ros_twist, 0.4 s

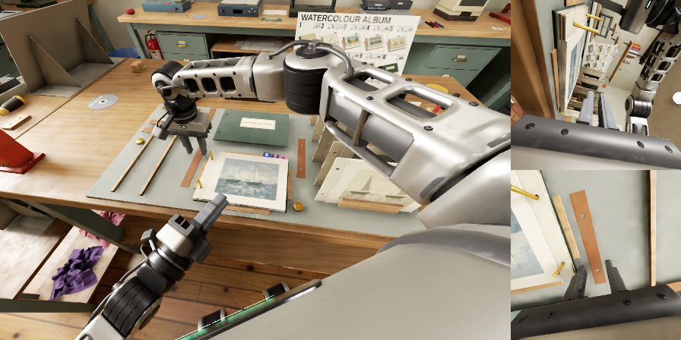R 535 8 38, 0 0 -100, 48 88 0, 34. L 310 -20 87, 60 -80 4, 3 6 100, 10. Base. Head -20 52. Camera 111 -26 433, 58 -21 -79, -34 -94 0

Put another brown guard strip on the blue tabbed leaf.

right_twist: {linear: {x: -0.002, y: 0.000, z: -0.025}, angular: {x: 0.00, y: 0.00, z: 0.00}}
right_gripper: {position: 0.034}
left_twist: {linear: {x: 0.000, y: 0.000, z: 0.000}, angular: {x: 0.00, y: 0.00, z: 0.00}}
left_gripper: {position: 0.010}
cmd_vel: {linear: {x: 0.000, y: 0.000}, angular: {z: 0.000}}
head: {pan: 0.00, tilt: 0.00}
